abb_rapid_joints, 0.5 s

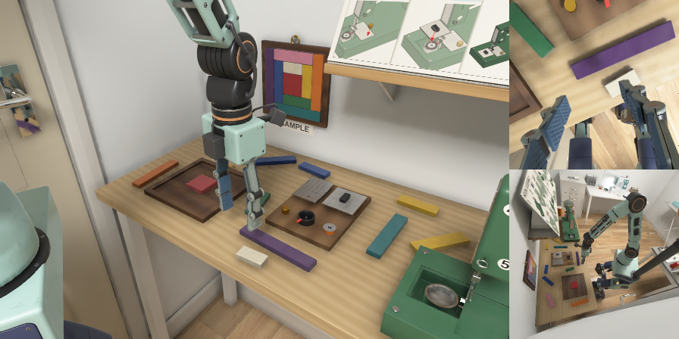R joints 12 24 28 128 -20 32 15, 394 81 845, 1 1 -100, 27 -96 0, 70. Torso joints 310. Base. Camera 202 -432 1248, 35 79 -51, 91 -42 -3
MoveAbsJ [12.3,23.6,27.9,128.2,-20.4,31.7,15.4], vmax, fine, tool0;
g_MoveTo 69.8;
Set_torso [310.4];
Set_base [0.0,0.0,0.0];

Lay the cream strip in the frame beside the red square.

MoveAbsJ [21.7,25.7,30.9,129.3,-26.0,30.4,-1.5], vmax, fine, tool0;
Set_base [0.1,-0.1,0.0];
